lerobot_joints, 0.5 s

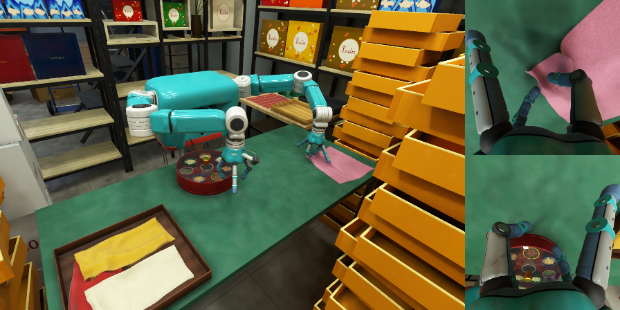R joints 99 41 -75 77 -81 93 1, 542 -130 130, 0 0 -100, -57 -82 0, 50, tips 0 -32 123, 94 0 110, 0 32 123, -92 0 112. L joints 83 76 -84 94 -83 76 124, 496 393 25, 0 1 -100, 0 100 1, 20, tips 0 19 119, 93 0 111, 0 -14 118, -93 0 112. Torso joints 316. Base. Camera 1097 -560 648, -68 52 -52, 59 81 4
{"right_j1.pos": 98.8, "right_j2.pos": 40.7, "right_j3.pos": -75.1, "right_j4.pos": 76.8, "right_j5.pos": -80.8, "right_j6.pos": 92.7, "right_j7.pos": 1.4, "right_grip.pos": 40, "right_thumb_x.pos": 0.0, "right_thumb_y.pos": -31.9, "right_thumb_z.pos": 122.8, "right_index_x.pos": 94.4, "right_index_y.pos": 0.0, "right_index_z.pos": 110.2, "right_middle_x.pos": 0.0, "right_middle_y.pos": 31.6, "right_middle_z.pos": 122.9, "right_ring_x.pos": -92.0, "right_ring_y.pos": 0.0, "right_ring_z.pos": 112.2, "left_j1.pos": 82.8, "left_j2.pos": 76.3, "left_j3.pos": -84.4, "left_j4.pos": 94.3, "left_j5.pos": -82.7, "left_j6.pos": 76.3, "left_j7.pos": 124.2, "left_grip.pos": 16, "left_thumb_x.pos": 0.0, "left_thumb_y.pos": 19.0, "left_thumb_z.pos": 119.5, "left_index_x.pos": 93.3, "left_index_y.pos": 0.0, "left_index_z.pos": 111.2, "left_middle_x.pos": 0.0, "left_middle_y.pos": -14.1, "left_middle_z.pos": 118.1, "left_ring_x.pos": -92.7, "left_ring_y.pos": 0.0, "left_ring_z.pos": 111.7, "t1.pos": 316.0, "forward.pos": 0.0, "left.pos": 0.0, "turn_left.pos": 0.0}

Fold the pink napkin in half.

{"right_j1.pos": 98.8, "right_j2.pos": 40.6, "right_j3.pos": -75.1, "right_j4.pos": 76.7, "right_j5.pos": -80.8, "right_j6.pos": 92.7, "right_j7.pos": 1.3, "right_grip.pos": 40, "right_thumb_x.pos": 0.0, "right_thumb_y.pos": -31.6, "right_thumb_z.pos": 123.1, "right_index_x.pos": 96.7, "right_index_y.pos": 0.0, "right_index_z.pos": 108.0, "right_middle_x.pos": 0.0, "right_middle_y.pos": 32.0, "right_middle_z.pos": 123.3, "right_ring_x.pos": -95.9, "right_ring_y.pos": 0.0, "right_ring_z.pos": 108.9, "left_j1.pos": 81.3, "left_j2.pos": 75.5, "left_j3.pos": -84.8, "left_j4.pos": 93.8, "left_j5.pos": -83.7, "left_j6.pos": 74.7, "left_j7.pos": 124.2, "left_grip.pos": 33, "left_thumb_x.pos": 0.0, "left_thumb_y.pos": 27.9, "left_thumb_z.pos": 123.1, "left_index_x.pos": 97.0, "left_index_y.pos": 0.0, "left_index_z.pos": 107.8, "left_middle_x.pos": 0.0, "left_middle_y.pos": -27.7, "left_middle_z.pos": 122.9, "left_ring_x.pos": -96.0, "left_ring_y.pos": 0.0, "left_ring_z.pos": 108.5, "t1.pos": 316.0, "forward.pos": 0.2, "left.pos": 0.0, "turn_left.pos": 0.0}
